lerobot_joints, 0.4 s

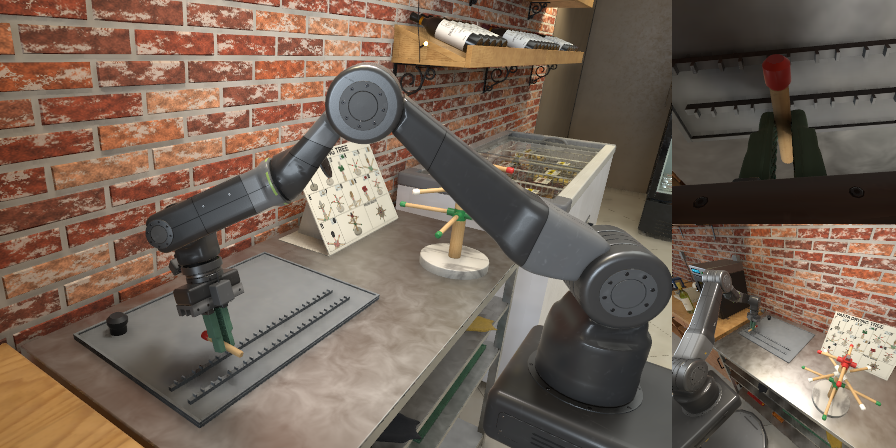R joints -29 66 52 9 79 26, 595 269 67, -33 0 -95, 0 -100 0, 11. Torso joints 539. Base. Camera 18 759 577, 54 -76 -35, -81 -59 5
{"j1.pos": -29.4, "j2.pos": 65.6, "j3.pos": 52.5, "j4.pos": 9.3, "j5.pos": 78.8, "j6.pos": 26.1, "grip.pos": 10, "t1.pos": 538.8, "forward.pos": 0.0, "left.pos": 0.0, "turn_left.pos": 0.0}

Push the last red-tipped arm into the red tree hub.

{"j1.pos": -27.4, "j2.pos": 64.4, "j3.pos": 53.1, "j4.pos": 10.7, "j5.pos": 81.0, "j6.pos": 26.3, "grip.pos": 0, "t1.pos": 538.9, "forward.pos": -0.2, "left.pos": -0.2, "turn_left.pos": 0.0}
